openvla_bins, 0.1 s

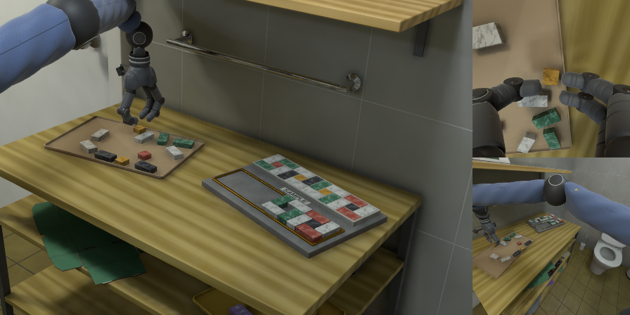R -287 -109 1887, -6 90 44, 59 -33 74, 26, tips 0 -25 159, 15 23 161, -15 23 160. Base. Camera 793, 5 -90 -44

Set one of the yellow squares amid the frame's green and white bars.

128 128 129 128 128 128 43 128 128 128 128 128 128 128 128 128 128 128 128
